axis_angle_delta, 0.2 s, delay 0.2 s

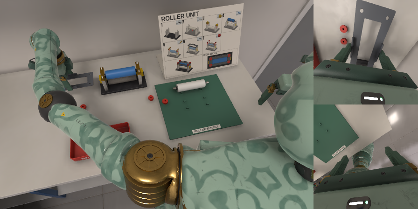R 350 -176 1068, 0 0 -100, -9 -100 0, 110. L 475 648 963, -1 -1 -100, 96 29 -1, 80. Base. Camera -5 225 1584, 52 3 -85, 7 -100 0

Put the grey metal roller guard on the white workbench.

right position: 0.0 0.0 0.0
left position: 0.0 0.4 -7.0; rotation: 0.97 -0.21 -0.14 0.5; gripper: 6.9
base: 0.0 0.0 0.0
